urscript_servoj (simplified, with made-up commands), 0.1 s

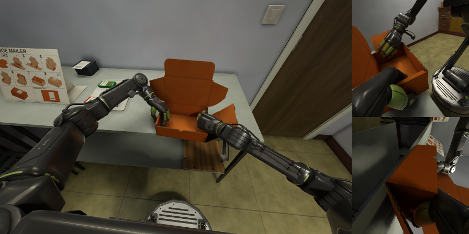R joints 37 44 -59 118 15 -42 -26, 518 -98 863, 84 -12 -53, 15 99 0, 1, tips 15 36 124, 21 53 125, 2 52 125, -12 52 121, -28 47 108. L joints 68 26 -68 56 111 -94 -64, 483 130 849, -37 1 -93, 15 99 -4, 4, tips 18 -39 123, 21 -59 125, 4 -58 125, -12 -58 121, -27 -56 109. Torso joints 383. Base. Head 6 49. Camera 98 8 1350, 66 7 -75, 10 -99 0
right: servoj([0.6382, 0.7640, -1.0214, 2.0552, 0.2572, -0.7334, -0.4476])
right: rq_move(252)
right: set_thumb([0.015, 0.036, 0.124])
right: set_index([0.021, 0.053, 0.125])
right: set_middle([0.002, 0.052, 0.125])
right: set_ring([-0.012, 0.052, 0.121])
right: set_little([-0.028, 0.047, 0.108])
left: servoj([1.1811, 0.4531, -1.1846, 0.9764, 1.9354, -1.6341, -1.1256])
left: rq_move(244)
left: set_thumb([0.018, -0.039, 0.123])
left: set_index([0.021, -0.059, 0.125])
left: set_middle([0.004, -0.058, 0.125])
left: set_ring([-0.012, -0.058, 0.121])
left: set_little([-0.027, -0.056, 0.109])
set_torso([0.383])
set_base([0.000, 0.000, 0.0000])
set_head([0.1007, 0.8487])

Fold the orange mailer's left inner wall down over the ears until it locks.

right: servoj([0.6325, 0.7631, -1.0187, 2.0535, 0.2488, -0.7275, -0.4451])
right: rq_move(211)
right: set_thumb([0.015, 0.025, 0.124])
right: set_index([0.021, 0.066, 0.125])
right: set_middle([0.001, 0.063, 0.125])
right: set_ring([-0.012, 0.062, 0.121])
right: set_little([-0.028, 0.067, 0.109])
left: servoj([1.1706, 0.4651, -1.1788, 1.0008, 1.9291, -1.6156, -1.1301])
left: rq_move(255)
left: set_thumb([0.017, -0.047, 0.120])
left: set_index([0.021, -0.054, 0.123])
left: set_middle([0.004, -0.056, 0.124])
left: set_ring([-0.012, -0.057, 0.121])
left: set_little([-0.027, -0.057, 0.109])
set_base([0.000, 0.000, 0.0004])
